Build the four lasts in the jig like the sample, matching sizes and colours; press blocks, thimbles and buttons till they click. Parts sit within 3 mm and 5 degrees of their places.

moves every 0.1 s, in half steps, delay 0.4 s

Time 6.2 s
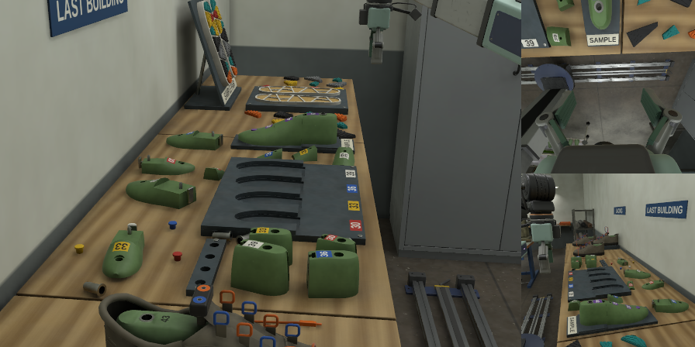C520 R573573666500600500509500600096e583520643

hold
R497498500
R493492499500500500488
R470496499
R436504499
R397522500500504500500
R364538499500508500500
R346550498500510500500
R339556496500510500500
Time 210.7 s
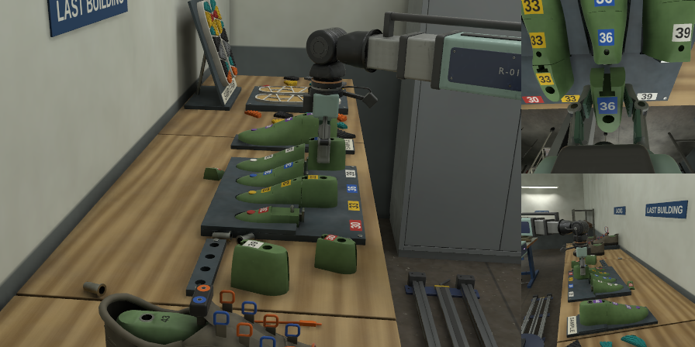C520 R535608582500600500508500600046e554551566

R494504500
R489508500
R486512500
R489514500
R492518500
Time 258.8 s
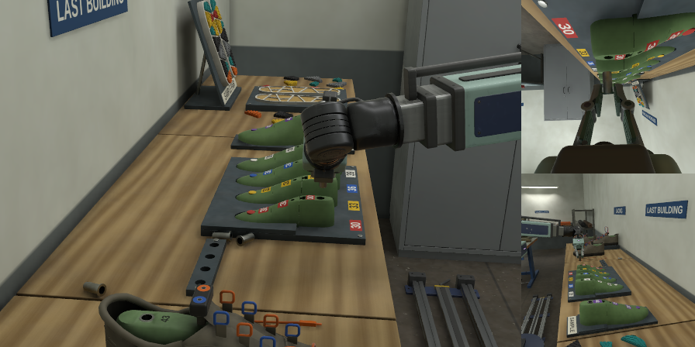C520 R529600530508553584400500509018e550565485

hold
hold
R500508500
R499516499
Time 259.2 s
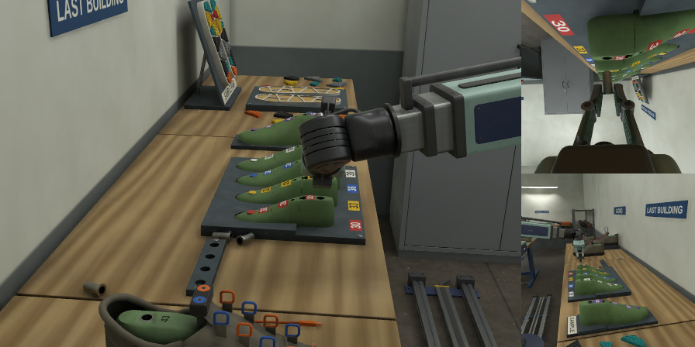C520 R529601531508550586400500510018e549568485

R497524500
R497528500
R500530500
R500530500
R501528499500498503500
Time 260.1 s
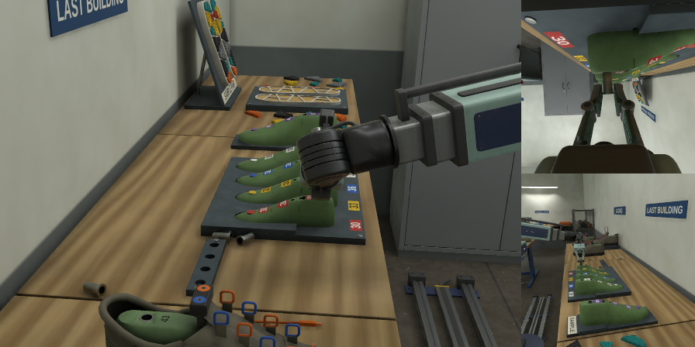C520 R529607531508549587400500510018e548573485

hold
hold
R500498500500500500514
hold
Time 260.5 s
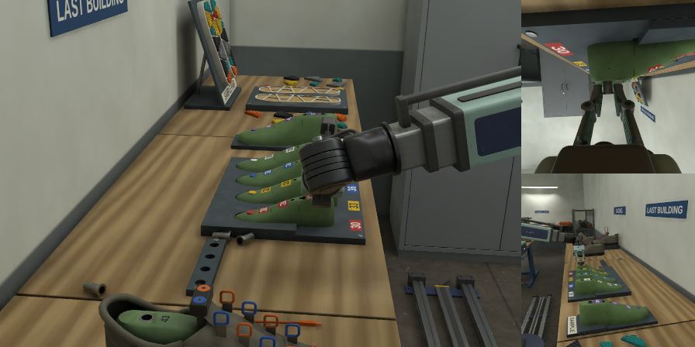C520 R529610530507549587400498509018e549576484

hold
hold
hold
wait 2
R500492500
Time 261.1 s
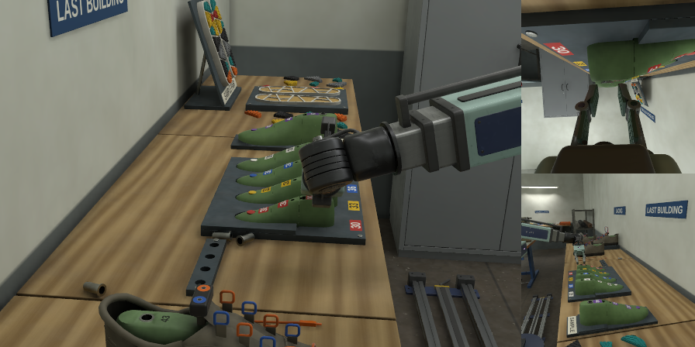C520 R529610530506550587400498508032e549575484

R500486503497500500468
R500480506477506503500
R502480507451512505500
R502484510418520510500
R503488508393524516500
R502492507379528524500
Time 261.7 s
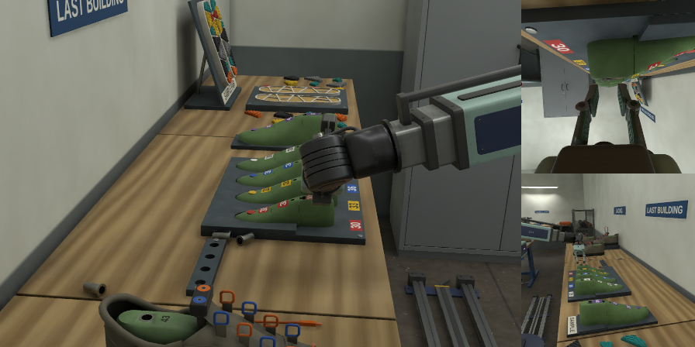C520 R529608531507550586400498509023e549575484

R499494504377528528500
R496504504400524528500
R494518503428516522500
R496536501458510515500
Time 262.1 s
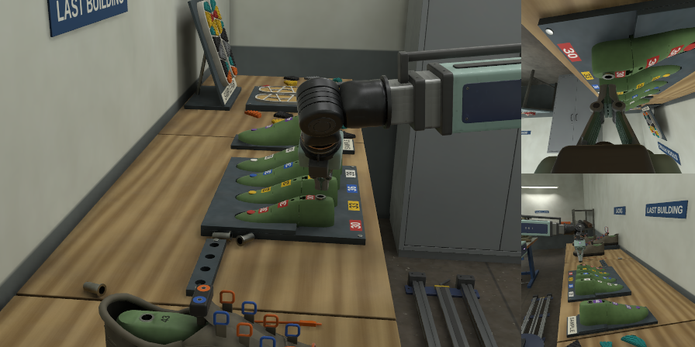C520 R530606532511582556402499520000e548560496

R497546500
R500544500
R500532500
R500528500
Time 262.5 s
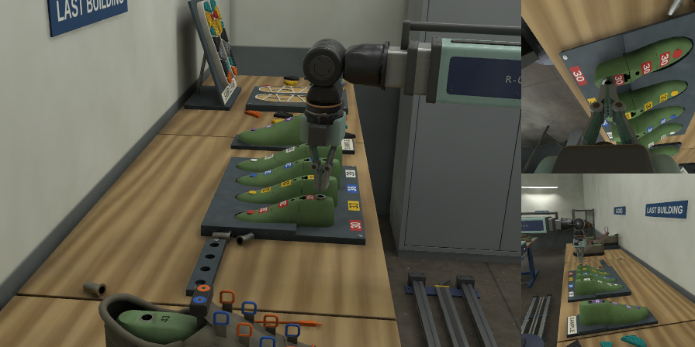C520 R529608533502600507405499533000e552551521

hold
hold
R497502500500500500500
hold
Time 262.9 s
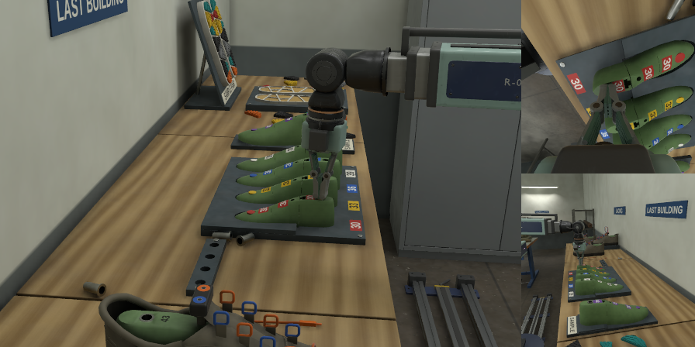C520 R529611533499600501406499534000e553554526

hold
hold
hold
R496496499
R490488493500500500532
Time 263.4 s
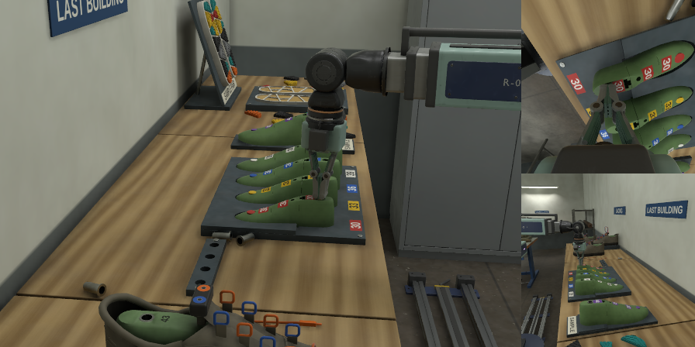C520 R529611533499600500406499534000e554554526

R464482474500502500500
R436478451499510501500
R407484429492542506500
R387494415485576510500
R376502404480594512500
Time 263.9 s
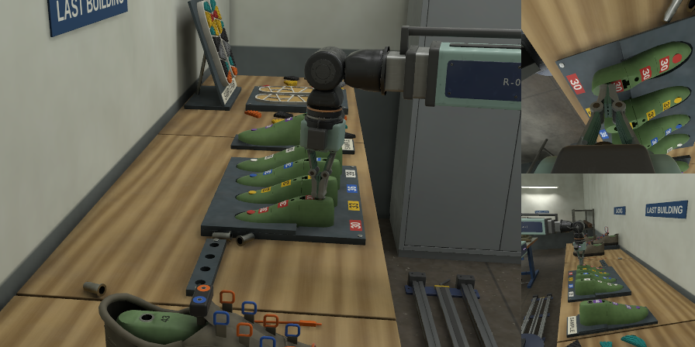C520 R528610533499600500406499534000e553553526

R364508396480596514500
R357510392483592517500
R356510390486588520500
R354510389489586520500
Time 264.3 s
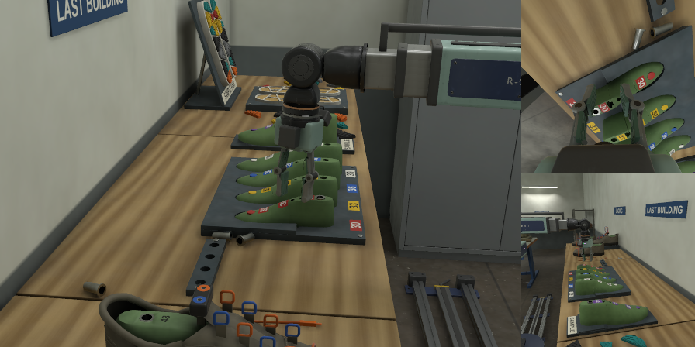C520 R514608522495600497417498556038e543551520

R354510389490586521500
R353510390493586521500
R353510390495588523500
R354510392499590524500
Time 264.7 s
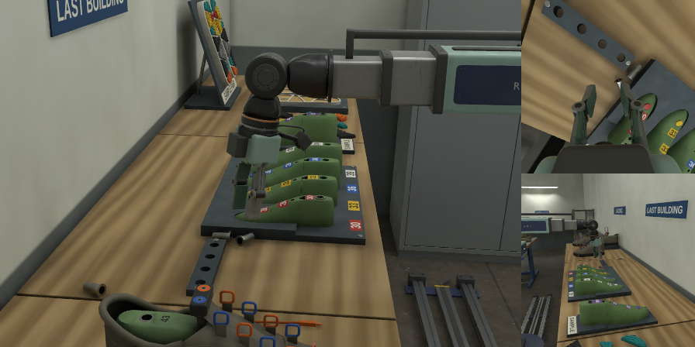C520 R492610506484598494454498589038e528553509

R360510394500592525500
R376510407503590525500
R394510419506582523500
R411514433504558515500
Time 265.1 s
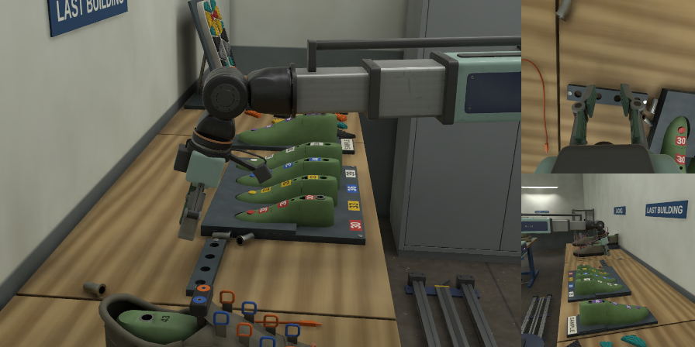C520 R469611489472596502499498600038e512555492

R426520444
R449524461500514506500
R470524476
hold
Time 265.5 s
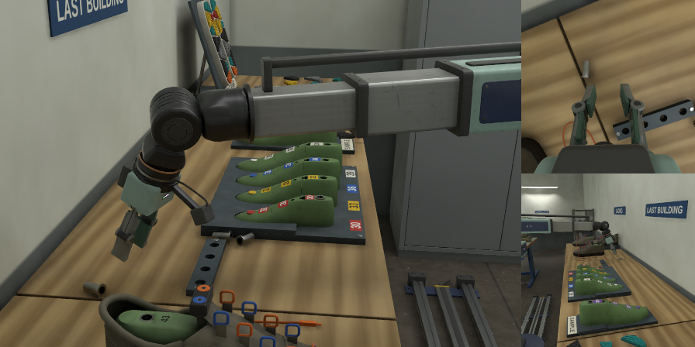C520 R449613475465592519544498590038e496559471

R496508496
hold
hold
hold
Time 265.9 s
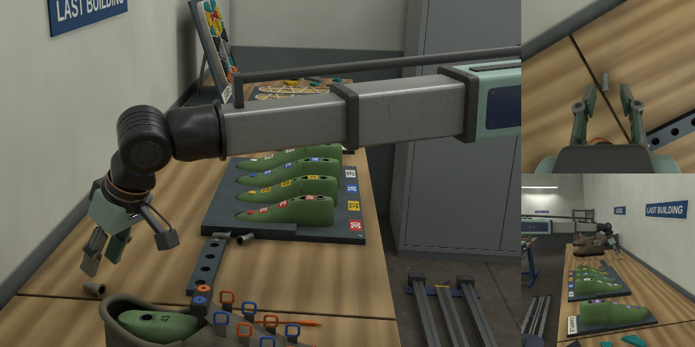C520 R441616469464590523553499585038e486563461

R501506499
R501516499499500499500
R503536497
R500552497
R501552499
R501540499
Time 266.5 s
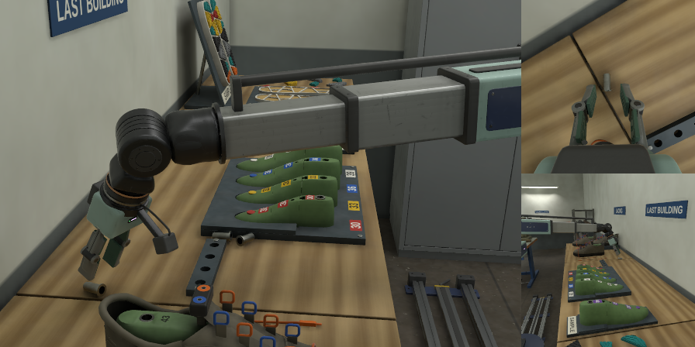C520 R441617469464590523553499585038e486564461

R500522500
R500510500500500500462
hold
R501502499
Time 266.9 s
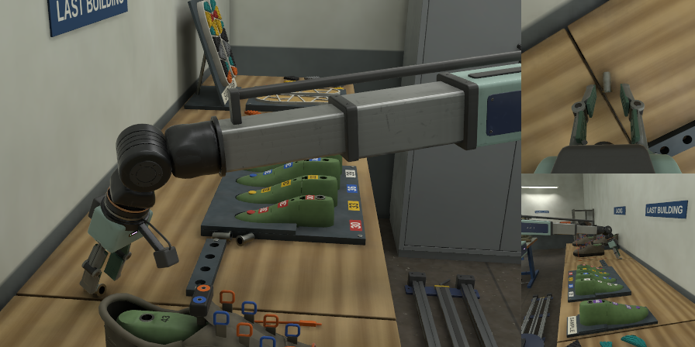C520 R441624468465591523553499585038e486569461

hold
hold
hold
hold
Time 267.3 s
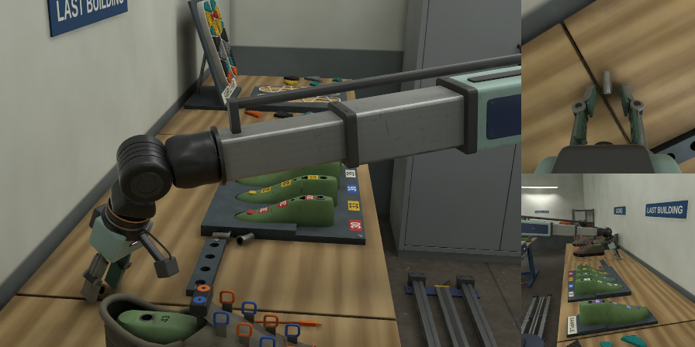C520 R441626468464591523553500585037e486572461

hold
R503494503
R509486508
R529474528497494497500
R552466550496482493500
R574462570491454480500
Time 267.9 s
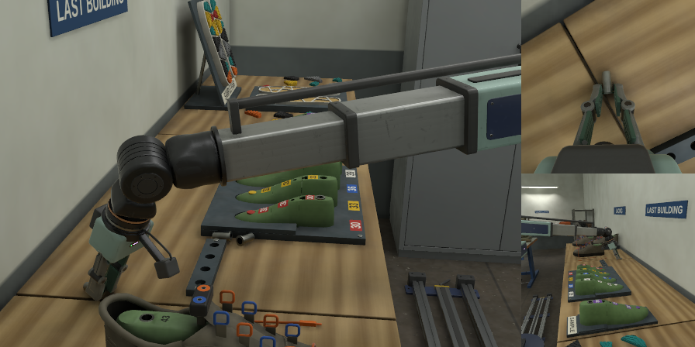C520 R441626468464591523553500585018e486572461

R589462584488424469500
R605464596490404459500
R616464607492398456500
R625462616498398456500
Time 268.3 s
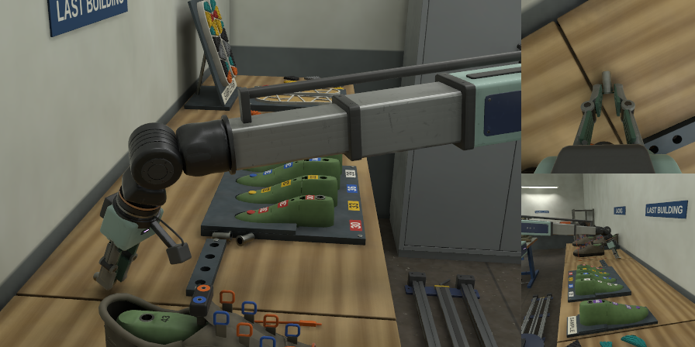C520 R446623473465592520549500587018e489569464

R629462620504400456500
R630462624511402455500
R630462624516406455500
R630462627528418449500
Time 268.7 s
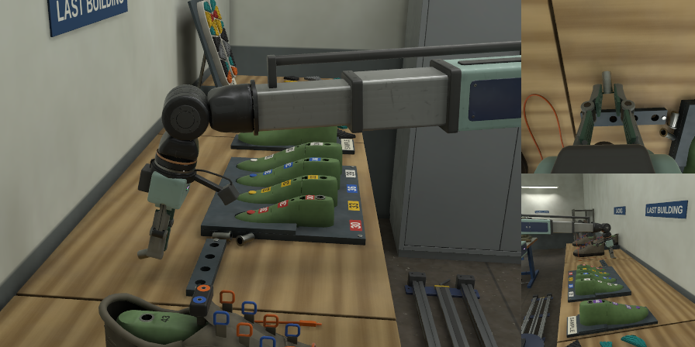C520 R463617488480598501502499600018e498561486

R632460628537434444500
R632458631547448440500
R632458631556456440500
R630456633561458443500
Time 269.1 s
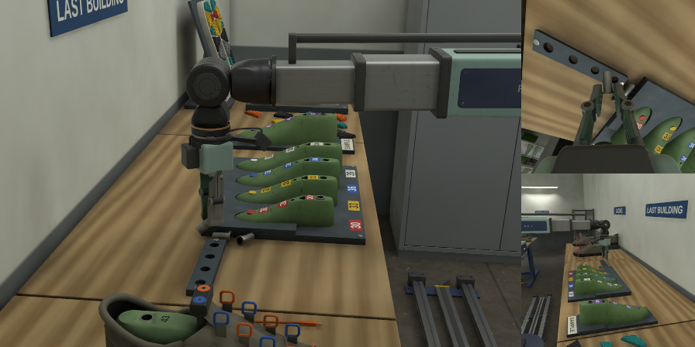C520 R483611507503600502452500588018e505554503

R629456631566458444500
R619456624574456447500
R608460613580452449500
R592470598566462461500
